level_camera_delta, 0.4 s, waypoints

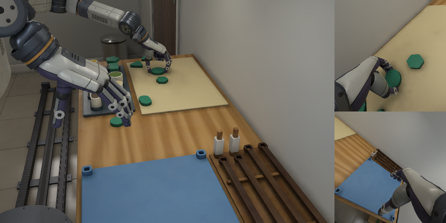R -136 309 500, 0 100 0, 98 0 21, 96, tips 15 -12 123, 21 106 124, 4 106 125, -13 107 122, -28 104 102. L -43 560 1288, 0 100 1, -99 0 -14, 52, tips 15 -13 124, 24 -80 125, 6 -80 125, -10 -40 64, -21 -40 58. Base. Camera 582, 0 51 86, 100 1 0

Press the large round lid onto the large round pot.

L490460492500500500484t504457486i498523495m499523493r500500495l500500496 B500500500
